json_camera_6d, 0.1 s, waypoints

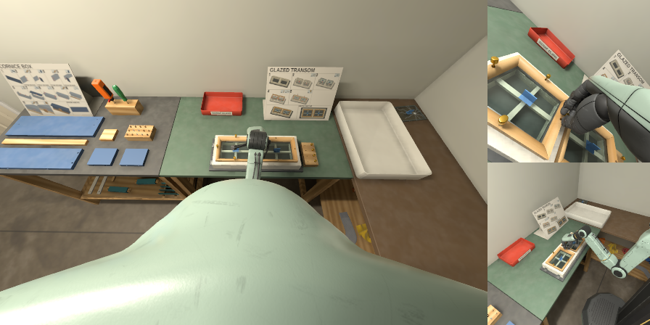R 52 -90 855, 10 43 90, -1 -90 43, 0, tips 19 47 149, 31 65 150, 8 66 150, -13 51 68. Base. Head 0 62. Camera 814, 0 -47 -88
{"arm": {"position": [0.052, -0.090, 0.855], "rotation": [-0.995, 0.047, 0.083, -0.007, -0.901, 0.434], "gripper": 0.000, "thumb": [0.019, 0.047, 0.149], "index": [0.031, 0.065, 0.150], "middle": [0.008, 0.066, 0.150], "ring": [-0.013, 0.051, 0.068]}, "base": [0.000, 0.000, 0.000], "head": [0.001, 1.081]}

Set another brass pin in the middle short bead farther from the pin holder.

{"arm": {"position": [0.052, -0.087, 0.860], "rotation": [-0.995, 0.047, 0.082, -0.007, -0.900, 0.435], "gripper": 0.000, "thumb": [0.020, 0.057, 0.146], "index": [0.030, 0.060, 0.148], "middle": [0.008, 0.061, 0.148], "ring": [-0.013, 0.052, 0.068]}, "base": [0.000, 0.000, 0.000], "head": [-0.006, 1.081]}
